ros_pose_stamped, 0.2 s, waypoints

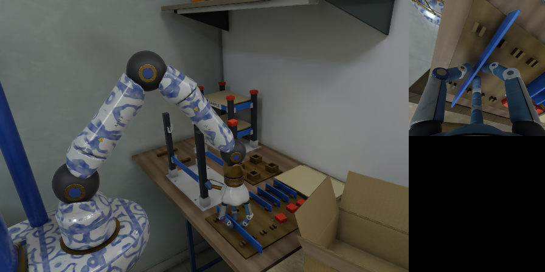R 465 -132 24, 0 0 -100, 100 -3 0, 22, tips 0 -19 146, 16 10 146, -17 10 147. Base. Camera 23 -728 649, 47 79 -40, 84 -53 -7
pose: {position: {x: 0.4652, y: -0.1324, z: 0.0243}, orientation: {x: 0.717, y: 0.697, z: 0.002, w: 0.000}}
gripper: {position: 0.0220}
thumb: {thumb_x: 0.0000, thumb_y: -0.0190, thumb_z: 0.1463}
index: {index_x: 0.0162, index_y: 0.0095, index_z: 0.1465}
middle: {middle_x: -0.0166, middle_y: 0.0097, middle_z: 0.1465}
base: {forward: 0.0000, left: 0.0000, turn_left: 0.000}

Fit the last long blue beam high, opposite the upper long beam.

pose: {position: {x: 0.4649, y: -0.1327, z: 0.0222}, orientation: {x: 0.717, y: 0.697, z: 0.003, w: 0.001}}
thumb: {thumb_x: 0.0000, thumb_y: -0.0187, thumb_z: 0.1465}
index: {index_x: 0.0163, index_y: 0.0097, index_z: 0.1464}
middle: {middle_x: -0.0158, middle_y: 0.0092, middle_z: 0.1465}
